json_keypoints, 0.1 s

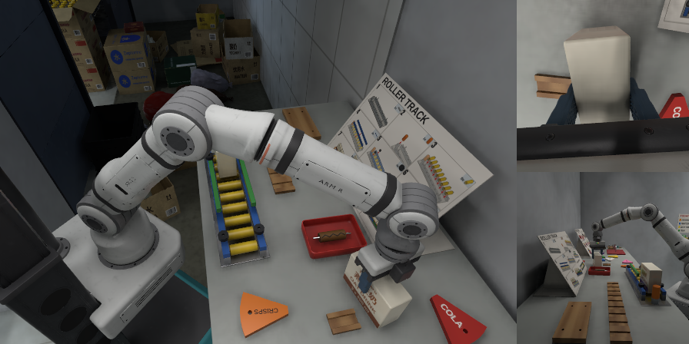R 240 -607 74, 1 0 -100, 84 -54 1, 52. Base. Camera -152 -588 683, 60 41 -69, 56 -83 -1
{"arm": {"points": [239.2, -606.6, 194.3, 209.8, -587.5, 73.9, 270.4, -626.6, 74.6]}, "base": [0.0, 0.0, 0.000]}

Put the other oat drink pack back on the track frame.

{"arm": {"points": [239.2, -606.6, 195.7, 213.4, -589.8, 75.4, 267.0, -624.5, 76.0]}, "base": [0.1, -0.1, 0.000]}
